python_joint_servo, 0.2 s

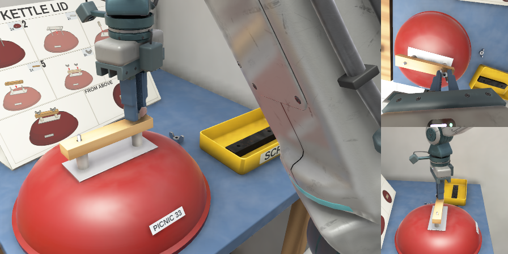R joints -51 30 -74 116 34 60 122, 469 -55 153, -1 1 -100, 32 -95 -1, 14. Torso joints 452. Base. Camera 50 234 408, 62 -61 -49, -70 -72 2
arm.servo_j([-0.884, 0.522, -1.293, 2.029, 0.588, 1.051, 2.125])
arm.gripper.move(0.014)
torso.move(0.452)
base.move(0.000, 0.000, 0.000)

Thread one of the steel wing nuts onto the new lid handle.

arm.servo_j([-0.811, 0.436, -1.165, 2.029, 0.484, 1.003, 1.741])
arm.gripper.move(0.046)
base.move(0.000, 0.000, -0.001)
